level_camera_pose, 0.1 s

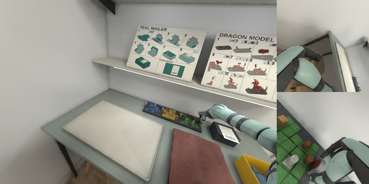R 537 477 505, 2 100 0, 40 -1 92, 27, tips 12 12 105, 12 66 106, 5 37 55. L -278 409 -209, 60 -15 78, 65 -47 -59, 81, tips 13 10 103, 18 -89 104, 3 -90 105. Base. Head -33 18. Camera 524, 6 49 87, 99 -12 0
R634619376502600500540499592027t500500500i500500500m500500500 L430602198560485578565453441081t500500500i500500500m500500500 B500500500 E500500

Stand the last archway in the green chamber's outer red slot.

R634616376502600500540499592036t500494500i500506500m500500505
